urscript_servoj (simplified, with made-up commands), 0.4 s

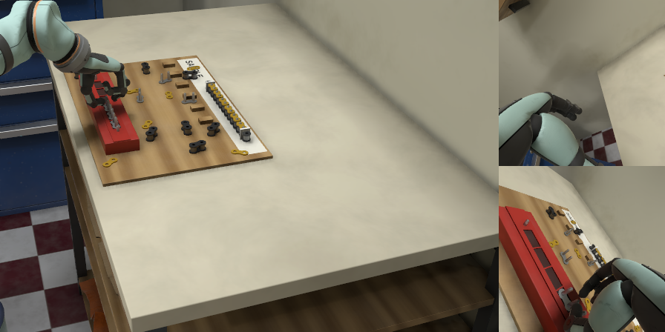R joints -24 59 24 128 65 -68 42, 357 -455 871, 9 -5 -99, 99 -8 9, 5, tips 15 26 90, 15 51 92, 6 37 57. L joints 131 36 -82 95 121 -102 119, 465 -56 1175, 0 0 -100, -100 0 0, 81, tips 13 10 103, 18 -89 104, 3 -90 105. Torso joints 227. Camera -212 -1378 1426, 59 60 -54, 73 -69 4
right: servoj([-0.4208, 1.0232, 0.4124, 2.2396, 1.1361, -1.1884, 0.7365])
right: rq_move(239)
right: set_thumb([0.015, 0.026, 0.090])
right: set_index([0.015, 0.051, 0.092])
right: set_middle([0.006, 0.037, 0.057])
left: servoj([2.2948, 0.6346, -1.4378, 1.6527, 2.1051, -1.7836, 2.0794])
left: rq_move(0)
left: set_thumb([0.013, 0.010, 0.103])
left: set_index([0.018, -0.089, 0.104])
left: set_middle([0.003, -0.090, 0.105])
set_torso([0.227])

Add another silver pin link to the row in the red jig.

right: servoj([-0.3221, 1.1724, 0.3815, 2.0690, 1.4183, -1.0926, 0.4149])
right: rq_move(237)
right: set_thumb([0.015, 0.027, 0.090])
right: set_index([0.015, 0.053, 0.092])
right: set_middle([0.005, 0.036, 0.062])
left: servoj([2.2943, 0.6333, -1.4377, 1.6496, 2.1051, -1.7838, 2.0774])
